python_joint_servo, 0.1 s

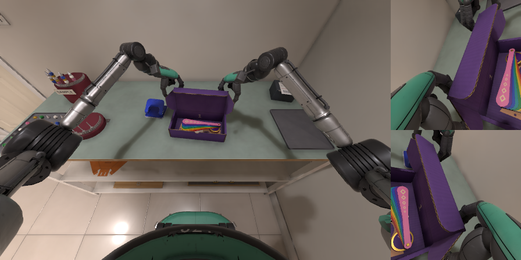R joints 54 35 -38 94 56 -75 -3, 585 -141 942, 2 -1 -100, 79 61 1, 49, tips 14 15 124, 23 78 125, 7 79 125, -10 41 66, -22 39 59. L joints 63 27 -43 76 66 -74 -21, 615 100 940, -1 -1 -100, -62 79 0, 49, tips 15 -15 125, 24 -79 125, 6 -78 125, -10 -40 66, -22 -39 60. Torso joints 258. Base. Head 0 46. Camera 127 0 1304, 61 0 -79, 0 -100 0
right.servo_j([0.942, 0.615, -0.659, 1.634, 0.979, -1.307, -0.047])
right.gripper.move(0.049)
right.move_thumb(0.014, 0.015, 0.124)
right.move_index(0.023, 0.078, 0.125)
right.move_middle(0.007, 0.079, 0.125)
right.move_ring(-0.010, 0.041, 0.066)
right.move_little(-0.022, 0.039, 0.059)
left.servo_j([1.102, 0.468, -0.749, 1.329, 1.155, -1.287, -0.366])
left.gripper.move(0.049)
left.move_thumb(0.015, -0.015, 0.125)
left.move_index(0.024, -0.079, 0.125)
left.move_middle(0.006, -0.078, 0.125)
left.move_ring(-0.010, -0.040, 0.066)
left.move_little(-0.022, -0.039, 0.060)
torso.move(0.258)
base.move(0.000, 0.000, 0.000)
head.move(0.001, 0.802)

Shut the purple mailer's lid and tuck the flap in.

right.servo_j([0.900, 0.633, -0.668, 1.728, 0.914, -1.270, 0.004])
right.move_thumb(0.015, 0.015, 0.124)
left.servo_j([1.043, 0.508, -0.746, 1.459, 1.113, -1.238, -0.314])
left.move_index(0.024, -0.078, 0.125)
head.move(0.001, 0.801)
